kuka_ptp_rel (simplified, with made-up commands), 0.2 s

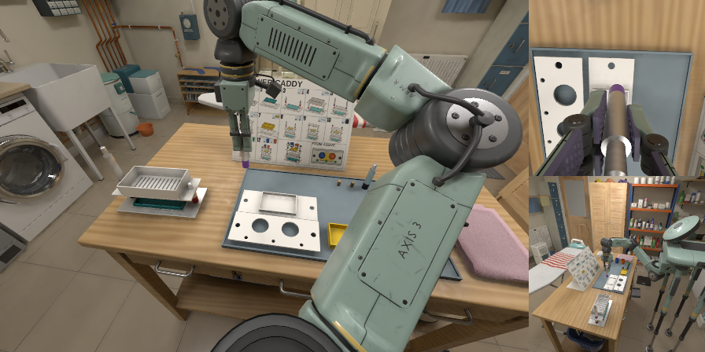R joints 40 118 -69 97 121 -105 -25, 651 121 219, 0 -1 -100, 100 2 0, 17. Torso joints 607. Base. Head 8 42. Camera 238 12 493, 73 10 -67, 14 -99 0

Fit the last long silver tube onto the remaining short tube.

PTP_REL {A1 -6.58, A2 0.63, A3 -0.98, A4 -1.20, A5 0.17, A6 0.51, A7 4.91}
GRIP(7.4)
